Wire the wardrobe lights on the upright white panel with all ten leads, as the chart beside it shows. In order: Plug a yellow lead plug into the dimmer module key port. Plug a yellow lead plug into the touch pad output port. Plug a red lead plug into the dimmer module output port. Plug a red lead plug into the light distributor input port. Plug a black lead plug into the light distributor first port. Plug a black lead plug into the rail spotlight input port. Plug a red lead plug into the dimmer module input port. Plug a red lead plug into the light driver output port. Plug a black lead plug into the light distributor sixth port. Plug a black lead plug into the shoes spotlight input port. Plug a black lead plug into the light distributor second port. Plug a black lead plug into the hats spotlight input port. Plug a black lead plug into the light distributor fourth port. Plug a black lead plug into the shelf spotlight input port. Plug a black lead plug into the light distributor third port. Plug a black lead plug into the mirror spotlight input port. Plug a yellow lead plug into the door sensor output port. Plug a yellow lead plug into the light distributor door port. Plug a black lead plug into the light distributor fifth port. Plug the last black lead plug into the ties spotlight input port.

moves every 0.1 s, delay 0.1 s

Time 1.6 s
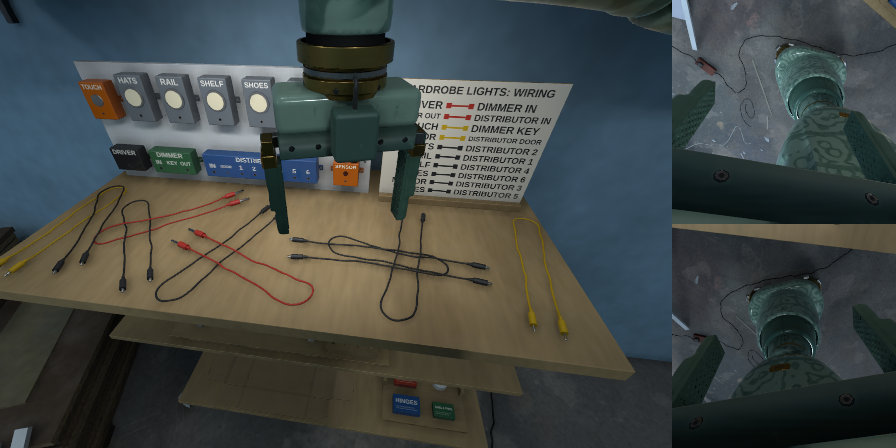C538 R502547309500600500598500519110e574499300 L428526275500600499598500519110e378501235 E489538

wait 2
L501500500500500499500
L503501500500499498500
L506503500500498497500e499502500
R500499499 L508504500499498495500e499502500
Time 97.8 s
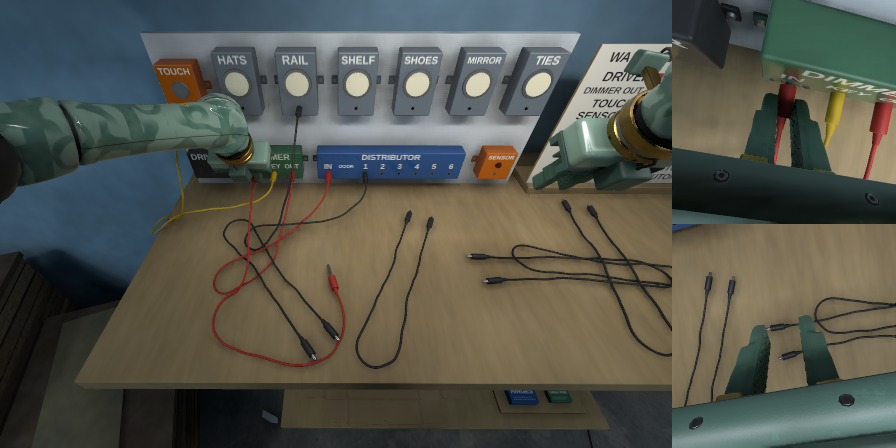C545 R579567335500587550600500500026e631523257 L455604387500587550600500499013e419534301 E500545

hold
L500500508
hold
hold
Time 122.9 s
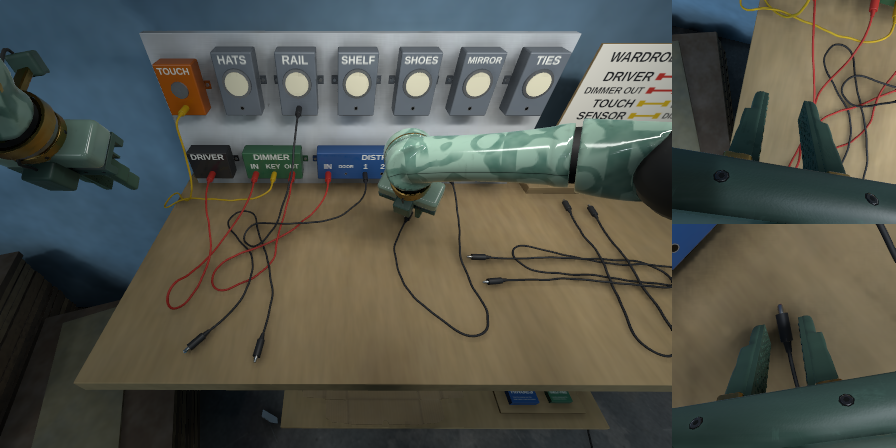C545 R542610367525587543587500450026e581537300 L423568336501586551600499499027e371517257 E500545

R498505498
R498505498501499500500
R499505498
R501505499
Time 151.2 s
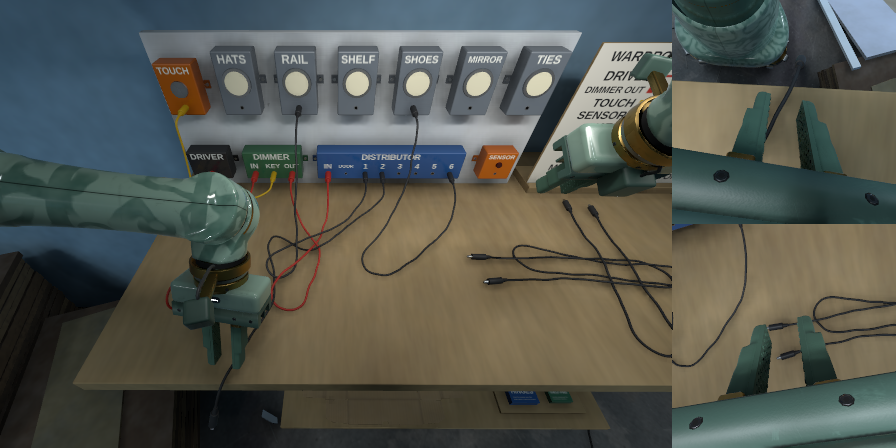C545 R580568333501586551600500499024e632530256 L463608286490589455402500521024e400536293 E500545

L498503499496508501500
hold
hold
L500499500501500500500
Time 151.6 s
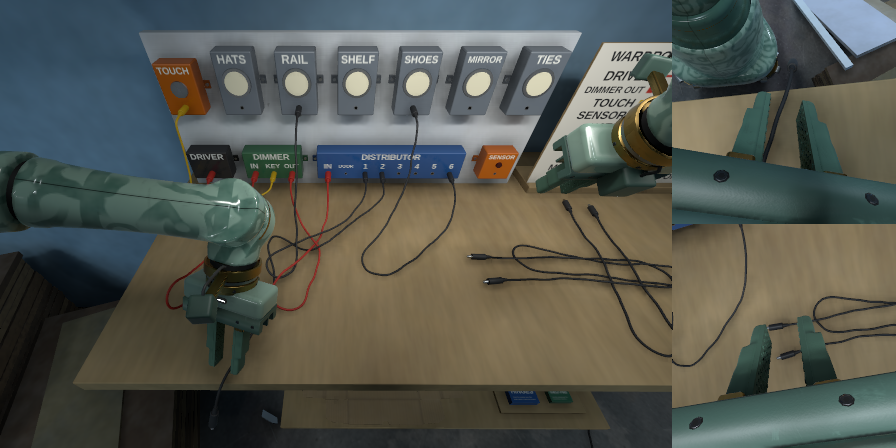C545 R580568333500586551600500499024e632530256 L462609286485586452405501532024e405538296 E500545

hold
L501501498
L501504497
L501505496500500501500
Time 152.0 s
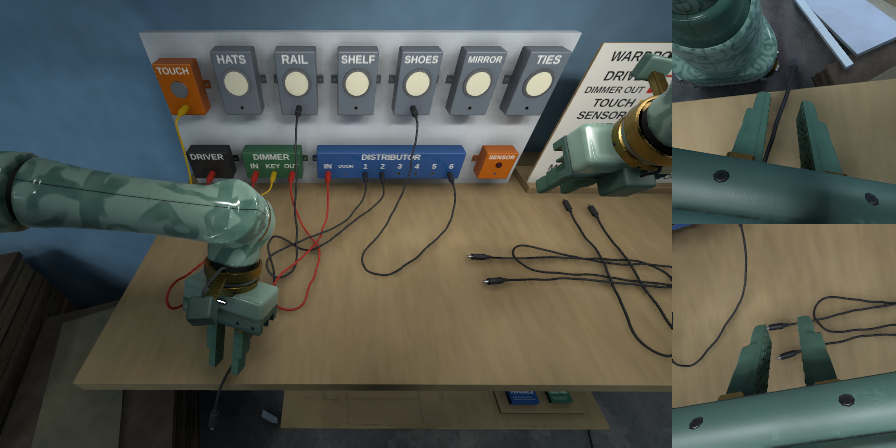C545 R580568333500586551600500499024e632530256 L462609285484587453405500532024e405538296 E500545

L501504496
L502504496
L501504496
L501504496501500500500
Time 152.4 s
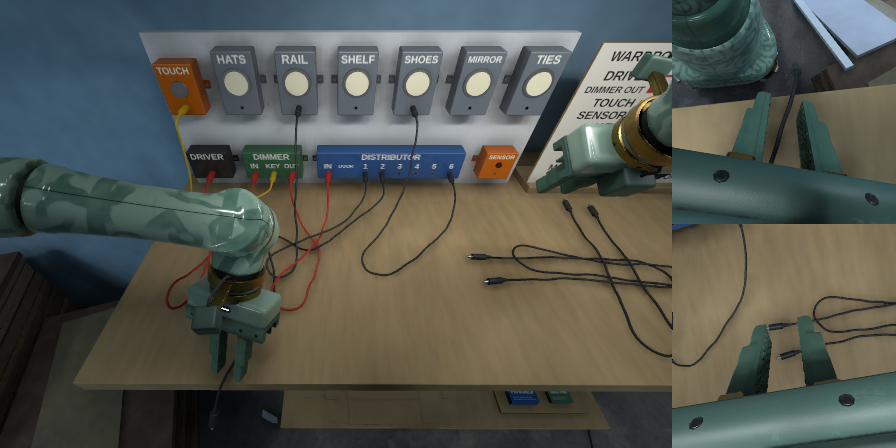C545 R580568333500586551600500499024e632530256 L463611284484586452405500532024e406539296 E500545

L501505497
L500505499
L500506500
L500506500
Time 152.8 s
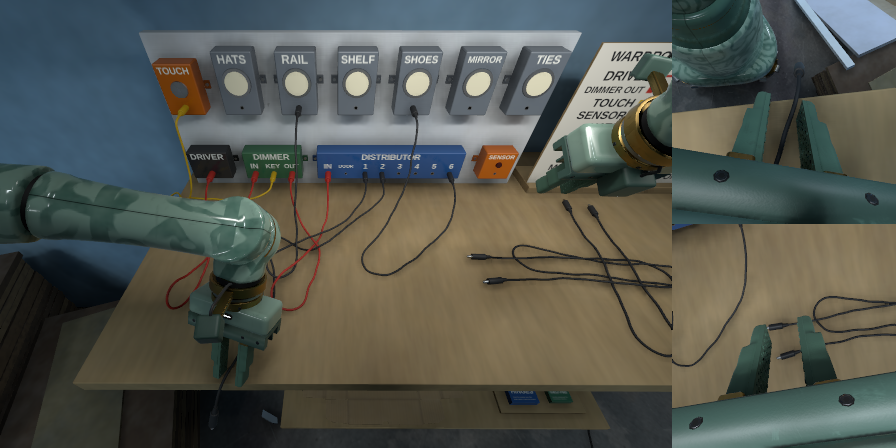C545 R580568333500586551600500499024e632530256 L463614283484587453405499532024e406541296 E500545

L500506499
L500500499
hold
hold
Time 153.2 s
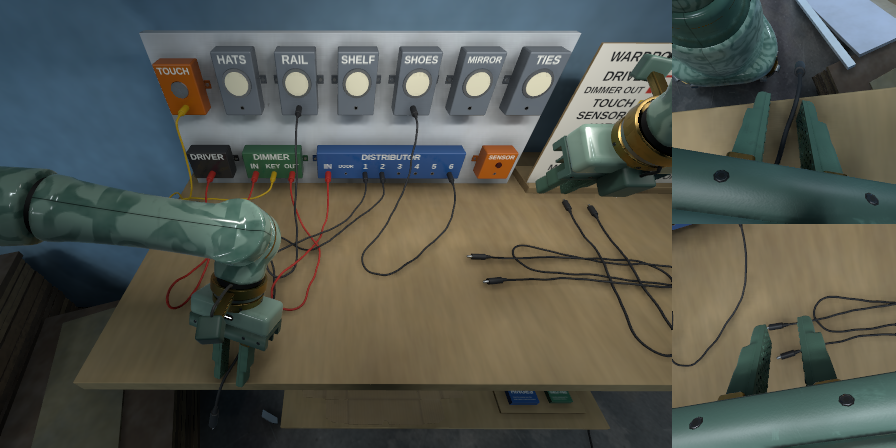C545 R580568333500586551600500499024e632530256 L463614283484587453405499532024e406542296 E500545

hold
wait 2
L500500499500500500476
hold
hold
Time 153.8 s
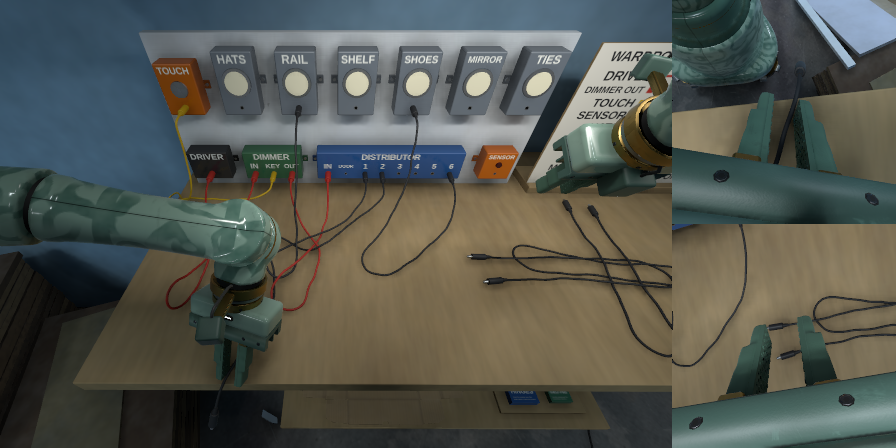C545 R580568333500586551600500499024e632530256 L463614283484587453405499532005e406542296 E500545

L499499500
hold
hold
hold
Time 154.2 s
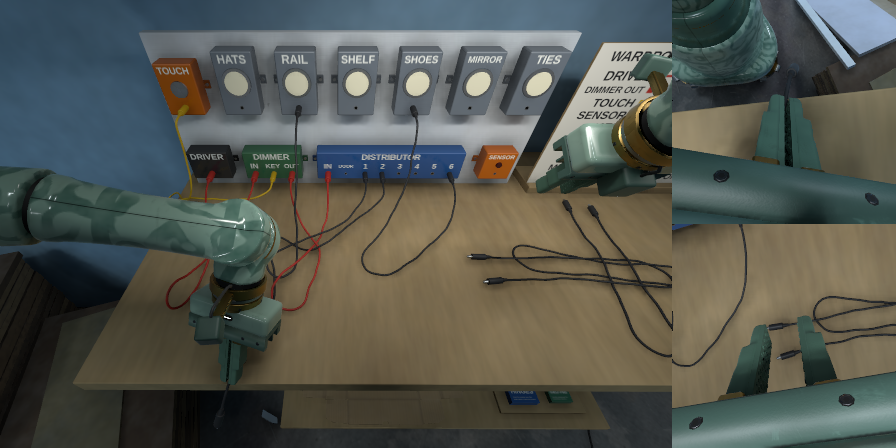C545 R580568333500586551600500499024e632530256 L463614283484587453405499532003e406542296 E500545

hold
hold
hold
hold
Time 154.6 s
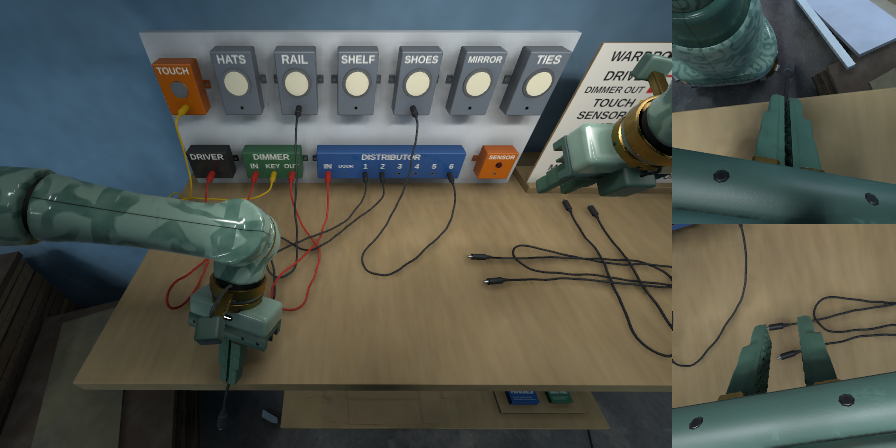C545 R580568333500586551600500499024e632530256 L463614283484587453405499532003e406542296 E500545

hold
hold
hold
hold
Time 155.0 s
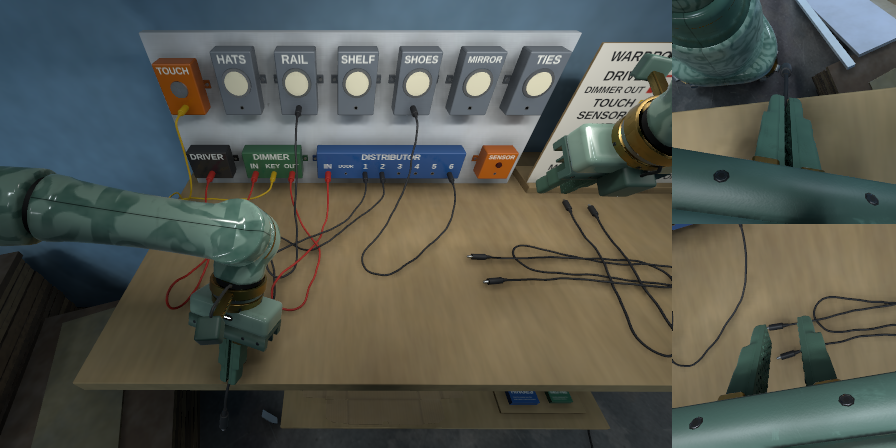C545 R580568333500586551600500499024e632530256 L463614283484587453405499532003e406542296 E500545

hold
hold
hold
hold
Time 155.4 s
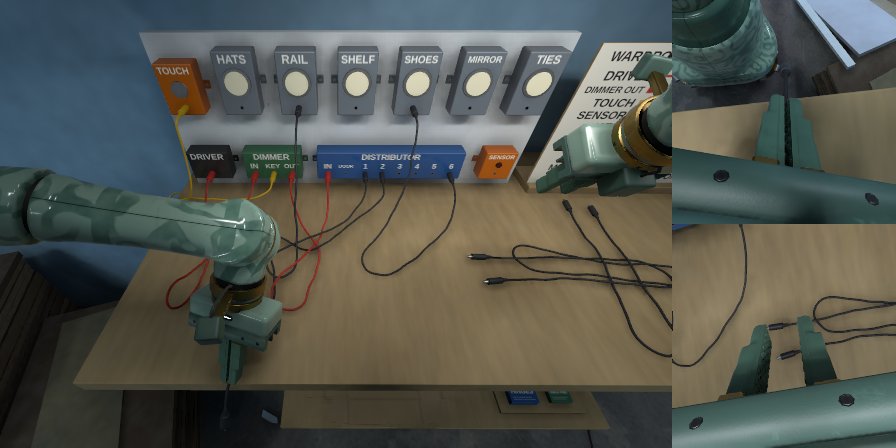C545 R580568333500586551600500499024e632530256 L463614283484587453405499532003e406542296 E500545

hold
hold
L500495500
L501490501
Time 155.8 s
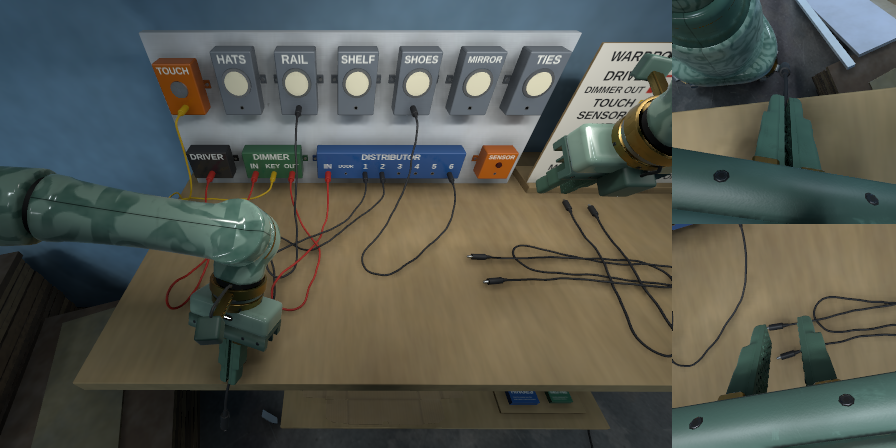C545 R580568333500586551600500499024e632530256 L463614283484587453405499532003e406542296 E500545

L503481504
L505474506500498500500
L511470507500491500500
L518471508499484500500
